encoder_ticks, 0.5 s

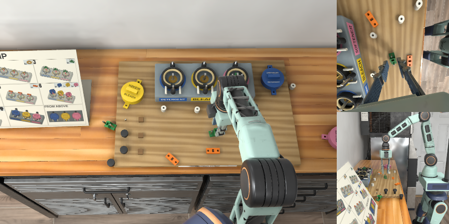R joints 13 8 15 118 -3 54 82, 417 4 81, 1 0 -100, -98 -19 0, 31. Torso joints 441. Base. Camera -56 188 1239, 42 -1 -91, -1 -100 1
2197,2140,2217,3393,2015,2660,2986,31,441,0,0,2048

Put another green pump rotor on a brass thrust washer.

2193,2161,2215,3405,2009,2629,2993,31,441,0,0,2048
